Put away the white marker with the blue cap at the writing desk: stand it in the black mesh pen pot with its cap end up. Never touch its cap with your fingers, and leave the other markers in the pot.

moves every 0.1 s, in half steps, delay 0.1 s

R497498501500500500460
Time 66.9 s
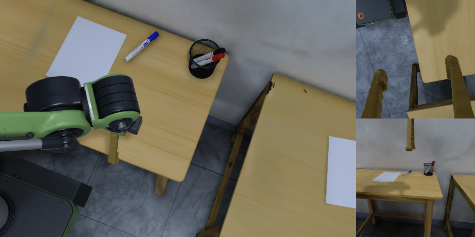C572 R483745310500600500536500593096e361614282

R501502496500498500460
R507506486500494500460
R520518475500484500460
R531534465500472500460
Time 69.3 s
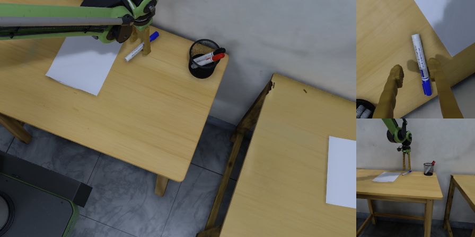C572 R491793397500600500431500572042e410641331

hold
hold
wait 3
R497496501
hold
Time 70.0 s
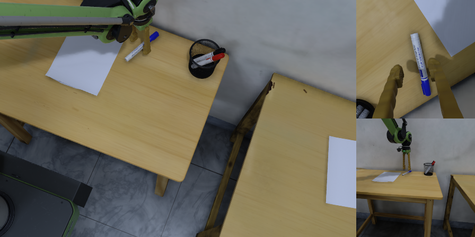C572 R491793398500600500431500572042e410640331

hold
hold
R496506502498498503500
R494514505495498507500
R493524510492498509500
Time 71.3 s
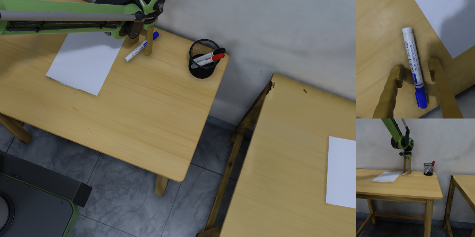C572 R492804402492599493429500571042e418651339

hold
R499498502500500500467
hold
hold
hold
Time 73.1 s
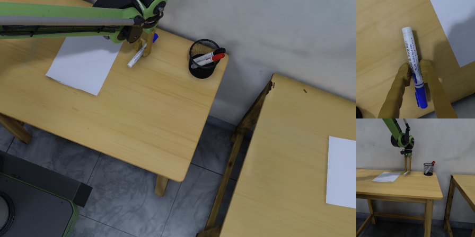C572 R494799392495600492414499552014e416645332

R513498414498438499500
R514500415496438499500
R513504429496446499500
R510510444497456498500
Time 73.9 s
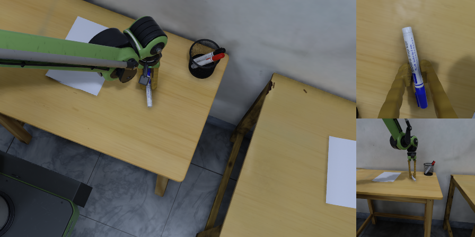C572 R498803367501599489400500491014e418642324

hold
hold
hold
R499498502498502499500
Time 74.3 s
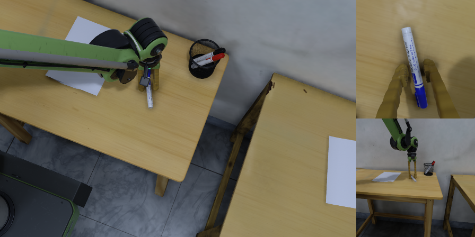C572 R498803367501599490400500490028e418642324

R499496502494502498500
R498494503487500498500
R497494508472500498500
R496494509461500497500
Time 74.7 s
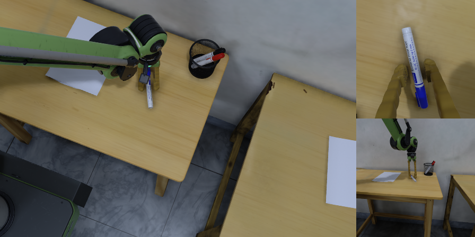C572 R498803367502598482400500491028e418644328

R498496511455500496500
R499498509457500495500
R497500508466500496500
R497498505478500497500
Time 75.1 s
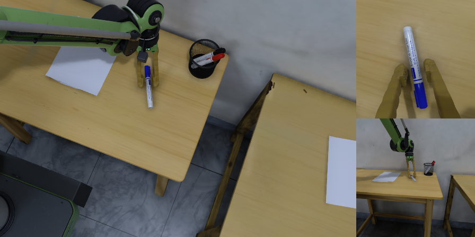C572 R498802370505588453400500491028e420652340

hold
R499498502497500501500
hold
hold
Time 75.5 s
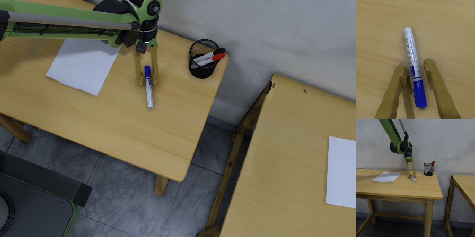C572 R498802370505585447400500491028e420654342

R498498499500500500481
hold
hold
hold
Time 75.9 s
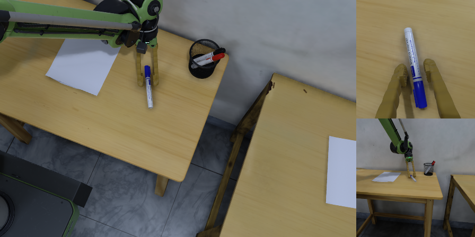C572 R498802370505585447400500491023e420654341

hold
hold
hold
R499498502500500500495
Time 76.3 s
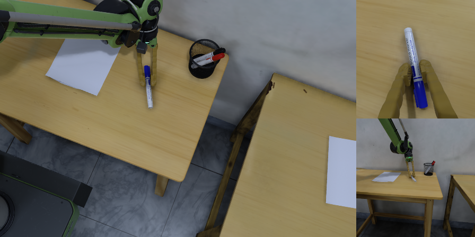C572 R498802370505585447400500491013e420654341

R499496502500500500504
R499486502
R500470500
R506446502506498502500
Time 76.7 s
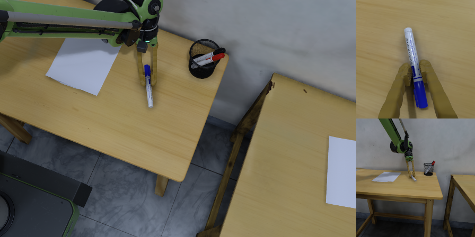C572 R498799370505585447400500491013e419652340

R515426503512494503500
R528414505525490505500
R545414509538484509500
R559420509548478508500
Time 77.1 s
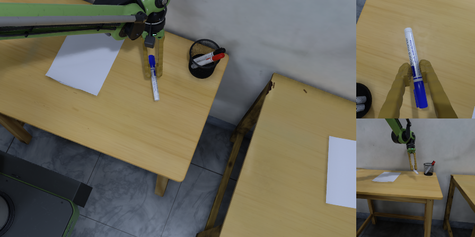C572 R504782371503593464401497483013e413641328

R567428512553476507500
R570430511557474505500
R570432511558474504500
R569430513559474502500
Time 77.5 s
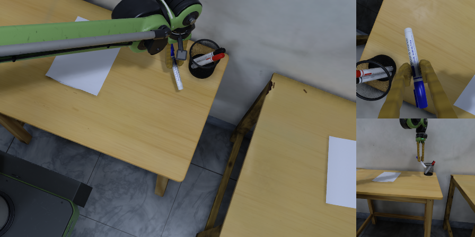C572 R519767373500600504406502465013e411634313

R570432511559476499500
R561440510552478495500
R550448508545482494500
R534464507531488497500
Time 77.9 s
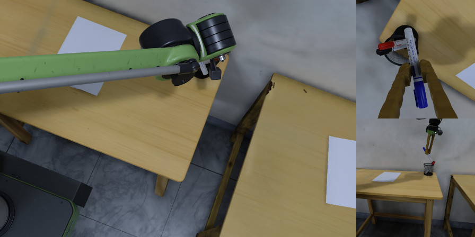C572 R532754375498591540414519453013e414633304

R521478505518494498500
R509488504509498497500
hold
hold
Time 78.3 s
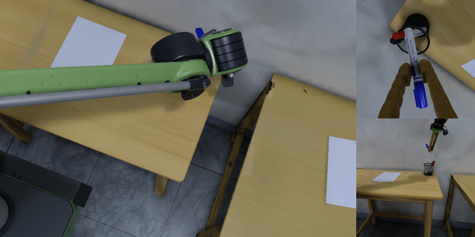C572 R536751376498587549415524453013e416633303

hold
hold
hold
R496500502
hold
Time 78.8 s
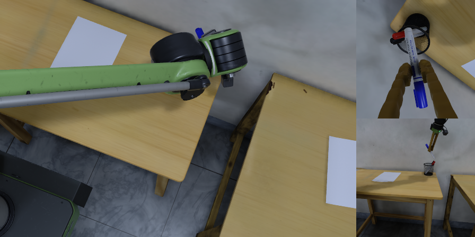C572 R536752376498587548415524453013e415633303

hold
hold
R493496510507498505500
R490496522513494509500
R483496539526490518500
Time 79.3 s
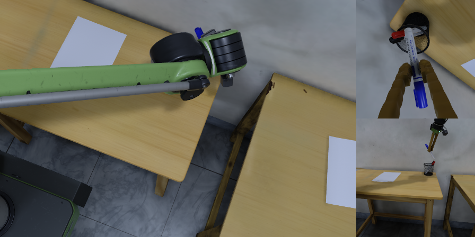C572 R535751377496586551415524453013e417634303

R477498555538488526500
R479508556541488526500
R484520548536490522500
R494536530521492515500
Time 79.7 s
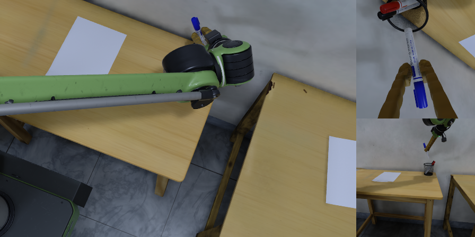C572 R531753388478568570415522452012e428643305

R504548512510496507500
R507550505
R509544501
R509540504
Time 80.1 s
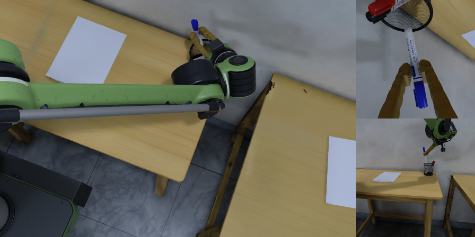C572 R532763391473562574415522451013e436650307

R508536506
R505532506
R504530505
R505528503
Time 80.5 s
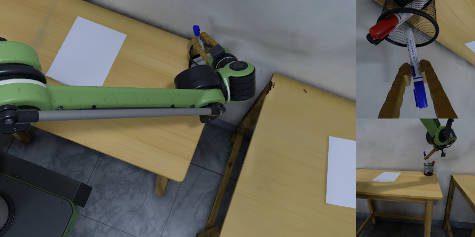C572 R534771392473562574415521451013e440655309

R505528503
R504526501498500499500
R503524499
R504522501
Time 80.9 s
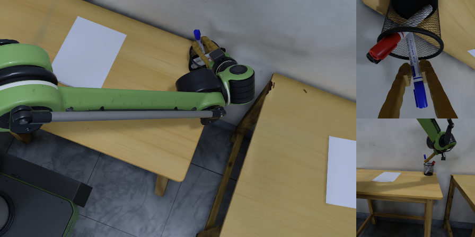C572 R535777392473562574415522451013e443658310

R506520499
R503518499
R503518499
R503516499
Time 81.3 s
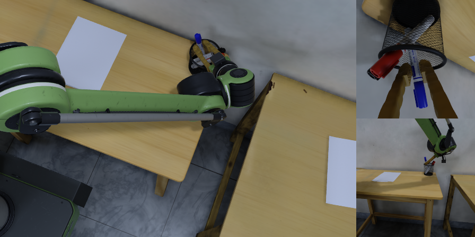C572 R536782392473562574415522451013e446661310

R501512498
R500506500
R499502502
hold
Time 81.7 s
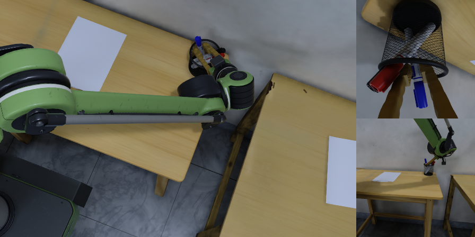C572 R537785392473562574415522451013e447663310

hold
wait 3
R500496500
hold
hold
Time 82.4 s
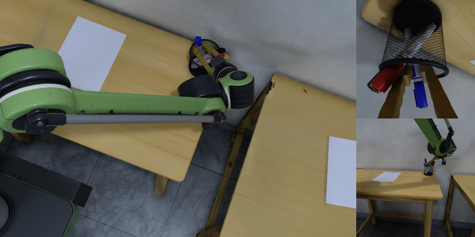C572 R537784392473562573415522451012e447663310

hold
R497500501
R497500501503502499510
R497500501503502499509
R498498499500500500500
hold
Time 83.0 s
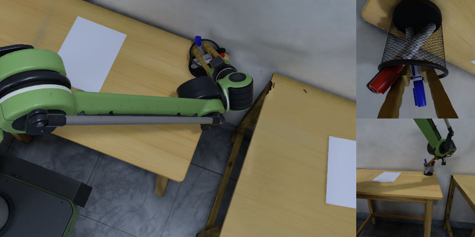C572 R537785392474562574415522452022e447663310

hold
R502492494
R503484488
R505478482
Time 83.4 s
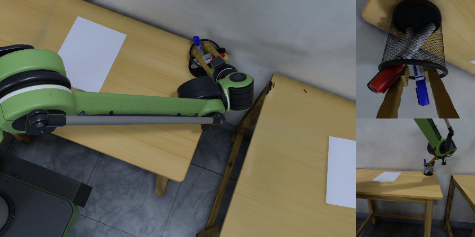C572 R537784391474562574415522452022e446662309

R506476480
R506464477
R506452477
R507446476
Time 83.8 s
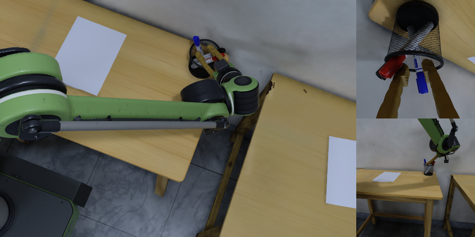C572 R539777386474562574415522452022e444658306

R508444474500500500538
R509436472
R509430472
R509424472
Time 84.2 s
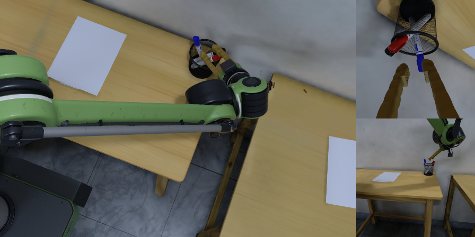C572 R541764380474562574415522452027e440652302

R506426473
R505444479
R503466488
R502482497
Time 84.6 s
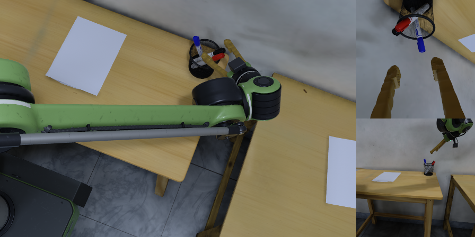C572 R543751374474562574415522452060e436648299

hold
hold
hold
hold
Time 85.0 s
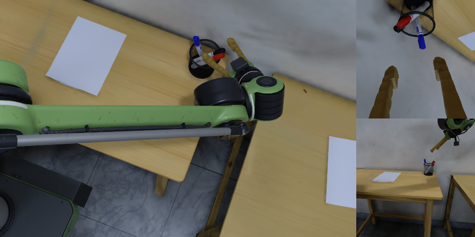C572 R543750374474562574415522452060e436647299

hold
hold
hold
hold
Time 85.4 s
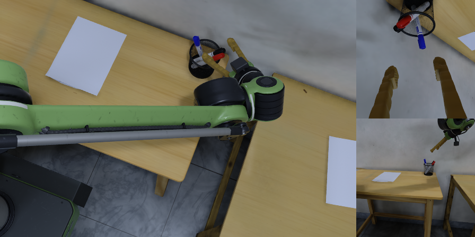C572 R543750374474562574415522452060e436647299

hold
